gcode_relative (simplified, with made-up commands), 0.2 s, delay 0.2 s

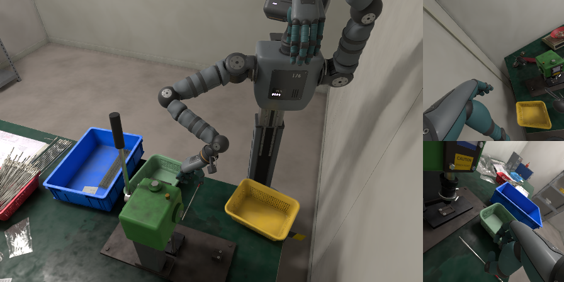R 339 -338 119, 9 0 -100, -3 -100 0, 11, tips 18 29 107, 18 66 108, 6 43 74, -10 40 66, -21 39 60. L 320 -56 671, 0 0 -100, -100 0 0, 96, tips 15 12 123, 21 -106 124, 4 -106 125, -13 -107 122, -28 -104 102. Camera 1028 -218 1007, -72 -5 -69, -7 100 0

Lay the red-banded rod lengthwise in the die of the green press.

T1 G91 G1 X-0.2 Y0.4 Z-9.8 A0.0 B0.1 C-4.7 S8.0
T1 M100 (thumb) 0.7 5.9 -0.5
T1 M100 (index) 0.6 -1.4 -1.0
T1 M100 (ring) 0.0 0.0 -1.2
